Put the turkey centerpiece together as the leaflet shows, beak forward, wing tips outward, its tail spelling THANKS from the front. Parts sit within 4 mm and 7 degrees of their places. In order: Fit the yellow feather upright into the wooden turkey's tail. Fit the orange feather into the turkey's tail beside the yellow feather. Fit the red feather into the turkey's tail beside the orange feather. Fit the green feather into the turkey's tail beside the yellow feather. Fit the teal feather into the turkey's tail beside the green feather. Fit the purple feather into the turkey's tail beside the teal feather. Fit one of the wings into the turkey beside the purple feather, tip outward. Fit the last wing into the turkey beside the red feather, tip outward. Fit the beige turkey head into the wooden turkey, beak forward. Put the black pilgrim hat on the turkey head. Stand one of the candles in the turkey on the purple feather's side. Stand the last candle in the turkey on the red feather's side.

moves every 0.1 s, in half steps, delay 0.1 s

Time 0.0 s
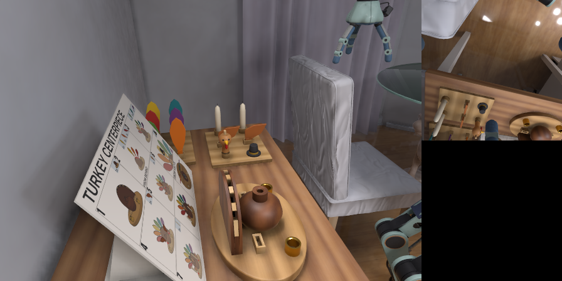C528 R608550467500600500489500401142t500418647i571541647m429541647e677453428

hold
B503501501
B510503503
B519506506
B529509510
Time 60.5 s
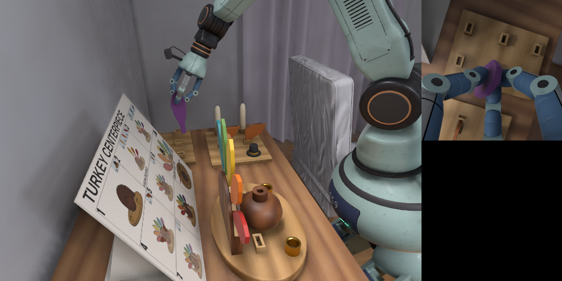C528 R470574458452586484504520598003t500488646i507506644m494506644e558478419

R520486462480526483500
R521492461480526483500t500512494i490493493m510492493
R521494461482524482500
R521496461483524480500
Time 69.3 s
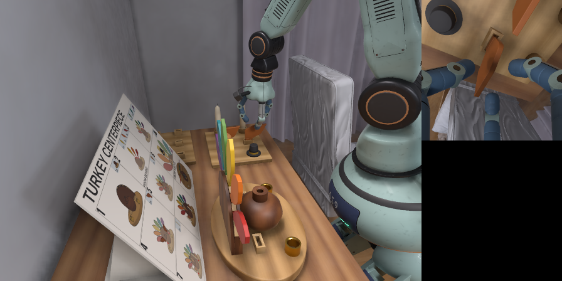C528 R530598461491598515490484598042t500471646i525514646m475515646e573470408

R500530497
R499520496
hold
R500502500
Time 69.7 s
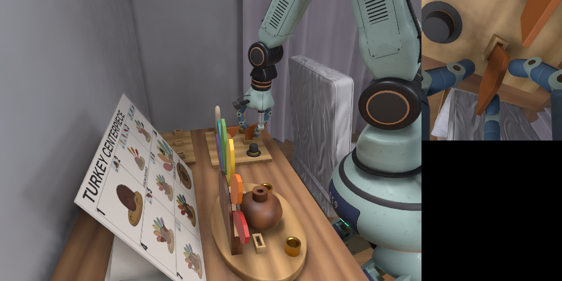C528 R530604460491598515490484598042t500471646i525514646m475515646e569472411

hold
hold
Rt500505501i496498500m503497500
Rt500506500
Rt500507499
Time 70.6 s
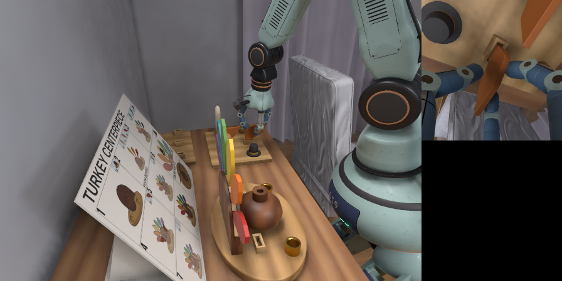C528 R530604460491598515490484598029t500482645i521512646m478512646e569472412

Rt500508498
Rt500509497
Rt500508497
Rt500508498m500500501
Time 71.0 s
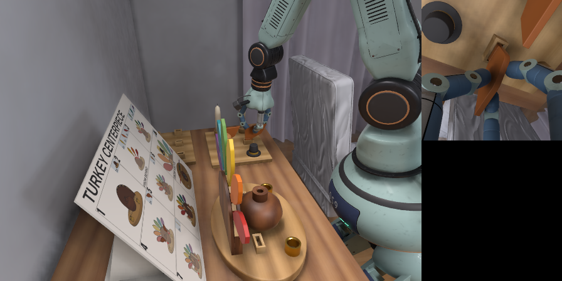C528 R530604460491598515490484598023t500491643i521513646m478512646e569472412

Ri501499500
R500498500t500506499i501497500m501498501
R502480499499500498500t500507498i501495500m501496500
R503460497497498500500i501493500m502494499
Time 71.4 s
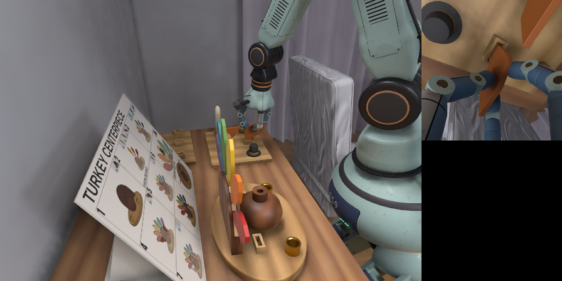C528 R530604460491598515490484598022t500495643i521514647m478514647e569472412

R501450489499488498500t500507497i500492500m502492498
R498450476497480497500
R493460461499472496500
R490472451500466497500
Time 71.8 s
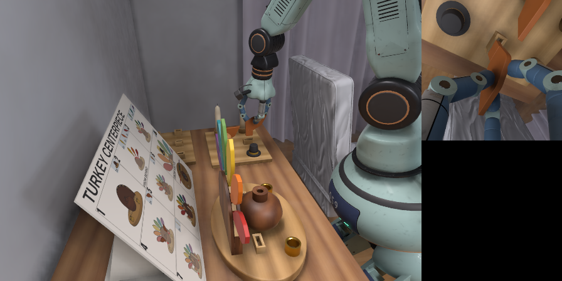C528 R530594457492599513482486597021t500495645i522513648m479514648e576469405

R487484442499464498500
R486490441499464498500
R485492442499464498500
R485494442499464498500
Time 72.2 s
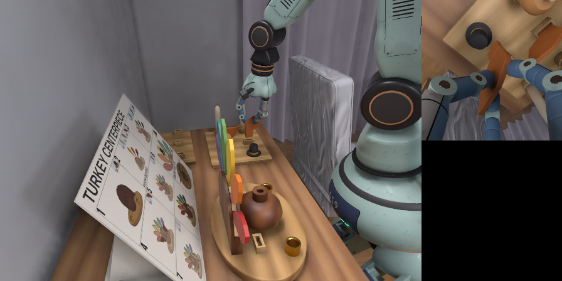C528 R527590445490599511457486589021t500495645i522513648m479513647e583468399

R486498441499464498500
R486500441499464498500
R485502442499464498500
R482502442500464500500
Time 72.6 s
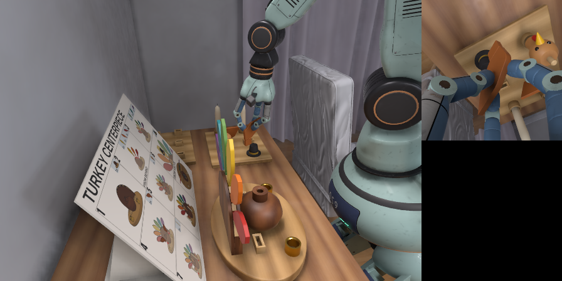C528 R524589432489599508434487574021t500495645i522513648m479513647e587467397

R483502441500464500500
R483504441500464500500
R485506442500464500500
R485506442500464500500
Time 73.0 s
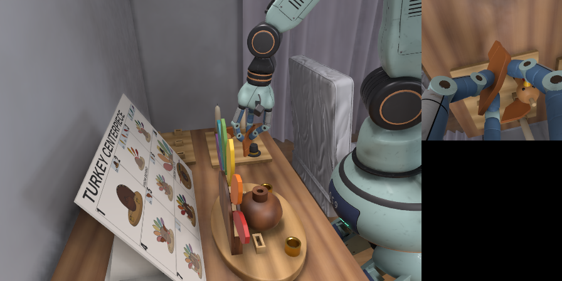C528 R520589419488599506416486553021t500495645i522513648m479513647e588467398

R483506441500464500500
R483506441498464501500
R483508441498464501500
R485508442501464502500
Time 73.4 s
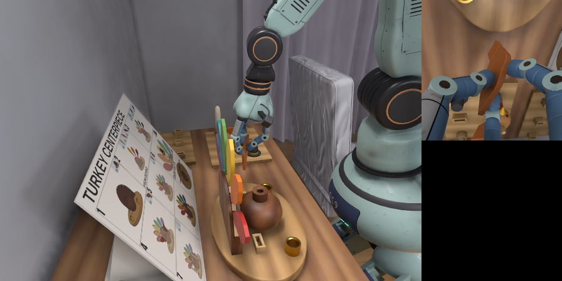C528 R517591406486599503405486528021t500495645i522513648m479513647e587467399

R485510442501464502500
R485510442500464503500
R489510444498468501500
R492510451500474500500
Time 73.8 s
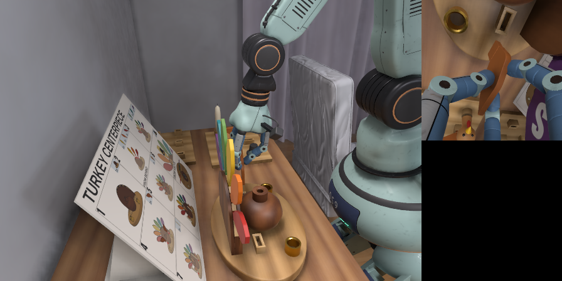C528 R513593393485599500401485501021t500495645i522513648m479513647e583468399

R497506471501484502500
hold
R500500500497500500500
hold
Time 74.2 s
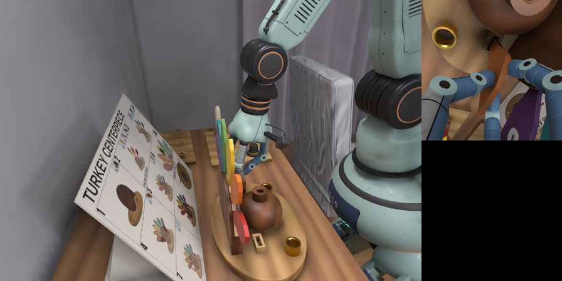C528 R512594386484599499402484488021t500495645i522513648m479513647e580468399

hold
hold
R503504503497500503500
R503508503495502504500
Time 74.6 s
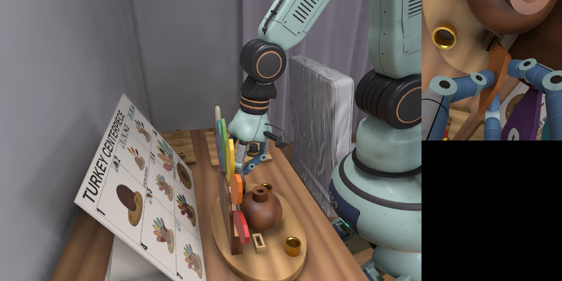C528 R512594386485599498402484489021t500495645i522513648m479513647e580468399

R501510502497502503500
R503512500
R500512500
R500510500
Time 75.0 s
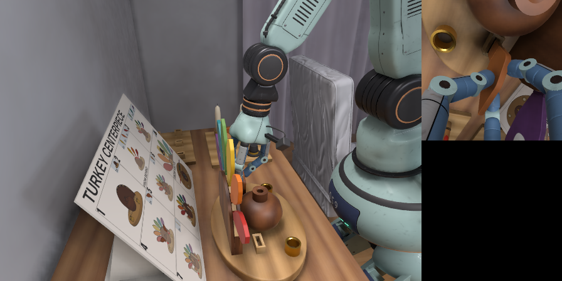C528 R513597387483598496402483490021t500495645i522513648m479513647e579469399

R500510500
R500512500
R500512500
R500510500
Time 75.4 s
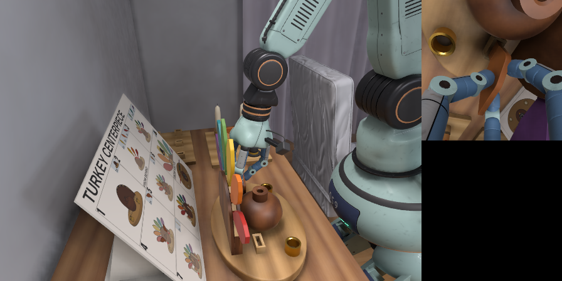C528 R513599387483598496402482490021t500495645i522513648m479513647e577469398

R500510500
R500510500
hold
R501502502
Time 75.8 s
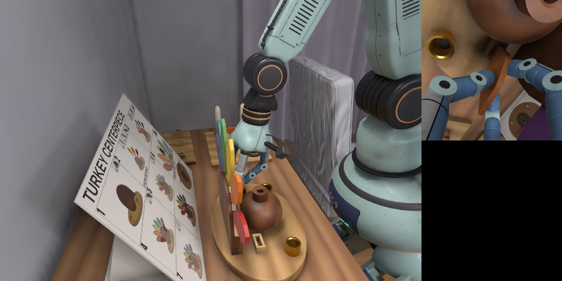C528 R513601387483598496402482490021t500495645i522513648m479513647e575470398

Ri500500498m500498498
Ri502501499m499498499
Rt500495499i504502499m496501499
Rt500495499i506500500m494499499
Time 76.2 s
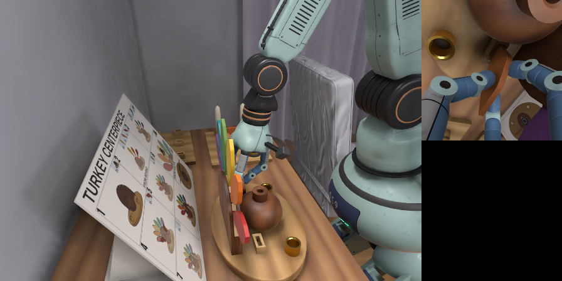C528 R513601387483598496402482490022t500496644i522515647m478515647e575470398

Ri509499501m493498500
Rt500495499i507501501m493502501
Rt500494500i502502501m497503501
Rt500492502i499502500m500503501
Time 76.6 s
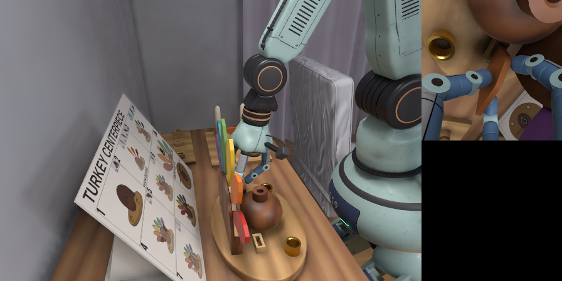C528 R513601387483598496402482490034t500491643i530515648m472514647e574470398

Rt500489504m501501500
Ri499501499
Rm500500499
hold
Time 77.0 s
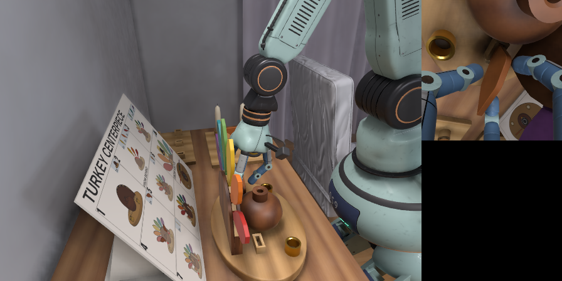C528 R513601387483598496402482490042t500479646i529517648m471517647e574470398

hold
hold
R500474500t500491500i498498500m502499500
R500448503500498500500
R503440516502486499500
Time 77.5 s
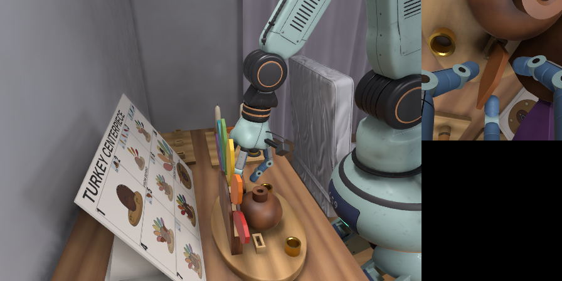C528 R513598387483598496402483490045t500474647i528516647m472516646e577469398

R503446531503474497500
R502454546503468497500
R502462554503466497500
R501472560503464497500
